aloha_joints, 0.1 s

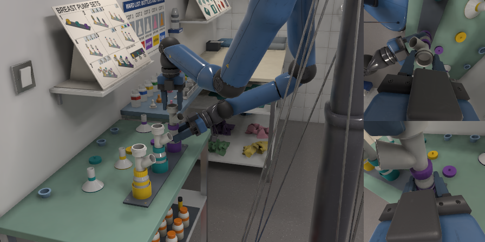R joints -6 -16 82 88 -23 -98, 466 -85 886, 79 48 -39, 52 -85 0, 47. L joints -37 23 83 1 -107 133, 469 -84 1007, -1 0 -100, 99 10 -1, 46. Torso joints 831. Base. Camera 44 1126 1485, 28 -88 -39, -95 -30 -2
[-0.652, 0.407, 1.450, 0.009, -1.861, 2.327, 0.49, -0.113, -0.276, 1.428, 1.530, -0.399, -1.703, 0.50, 0.831, 0.000, 0.000, 0.000]

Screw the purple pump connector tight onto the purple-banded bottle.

[-0.651, 0.404, 1.447, 0.010, -1.855, 2.413, 0.39, -0.113, -0.275, 1.427, 1.529, -0.400, -1.701, 0.39, 0.831, 0.000, 0.000, 0.000]
